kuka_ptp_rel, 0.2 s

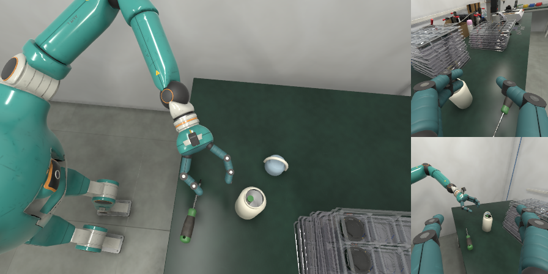R joints 47 56 38 115 -64 74 -120, 475 -265 1101, 44 90 -7, 90 -43 12, 126, tips 0 -75 146, 12 74 147, -12 74 147. L joints 146 74 -120 116 -21 -2 -153, 586 29 970, 49 -77 -41, -87 -44 -20, 59, tips 0 39 145, 12 -38 147, -12 -37 147. Torso joints 342. Camera 574 -141 1537, -3 46 -89, 100 9 2

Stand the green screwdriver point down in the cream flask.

L: PTP_REL {A1 10.11, A2 -5.63, A3 -8.68, A4 -0.64, A5 1.45, A6 3.52, A7 1.59}
L: GRIP(59.4)
